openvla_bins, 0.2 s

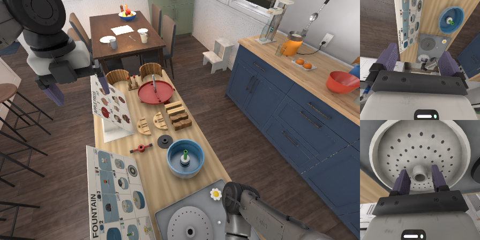R 150 664 503, 1 64 77, 93 -30 24, 50. L -236 -69 370, 0 64 77, 92 -30 24, 94. Base. Camera 1700, 0 -64 -77

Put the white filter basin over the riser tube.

128 128 128 128 128 128 52 128 128 128 128 128 128 255 128 128 128
